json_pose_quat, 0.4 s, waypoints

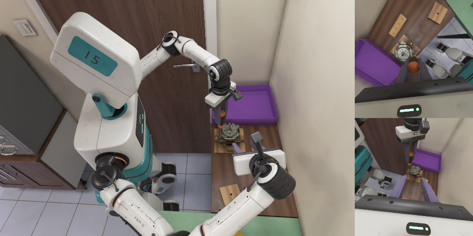R 505 -183 323, -1 77 -64, 100 0 0, 50. L 470 23 232, 0 1 -100, -77 -63 0, 29. Base. Camera 347 -581 970, -6 66 -75, 99 -8 -15
{"right": {"position": [0.505, -0.183, 0.323], "rotation": [0.304, -0.638, -0.640, -0.300], "gripper": 0.050}, "left": {"position": [0.470, 0.023, 0.232], "rotation": [0.003, -0.903, 0.429, 0.002], "gripper": 0.029}, "base": [0.000, 0.000, 0.000]}

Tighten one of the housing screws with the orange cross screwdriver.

{"right": {"rotation": [0.304, -0.639, -0.640, -0.300]}, "left": {"position": [0.471, 0.023, 0.229], "rotation": [0.001, -0.629, 0.777, 0.001], "gripper": 0.000}}
